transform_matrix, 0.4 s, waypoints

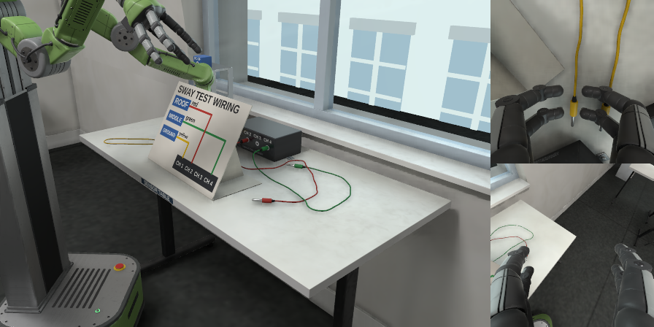R 538 -391 462, 65 -28 -71, -22 -96 18, 126, tips 18 -74 147, 18 74 147, -18 74 147, -18 -74 147. L 489 274 20, -1 -14 -99, -1 99 -14, 24, tips 18 20 131, 18 -20 130, -18 -19 131, -18 19 130. Base. Camera 720 -1330 609, -4 92 -39, 100 4 0
right matrix: 0.727 -0.218 0.651 0.538 -0.040 -0.960 -0.277 -0.391 0.685 0.176 -0.707 0.462; gripper: 0.126; thumb: 0.018 -0.074 0.147; index: 0.018 0.074 0.147; middle: -0.018 0.074 0.147; ring: -0.018 -0.074 0.147
left matrix: -1.000 -0.007 -0.006 0.489 -0.007 0.990 -0.142 0.274 0.007 -0.142 -0.990 0.020; gripper: 0.024; thumb: 0.018 0.020 0.131; index: 0.018 -0.020 0.130; middle: -0.018 -0.019 0.131; ring: -0.018 0.019 0.130
base: 0.000 0.000 0.000

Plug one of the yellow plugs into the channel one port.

left matrix: -1.000 -0.007 -0.001 0.490 -0.007 0.990 -0.140 0.274 0.003 -0.140 -0.990 -0.001; gripper: 0.023
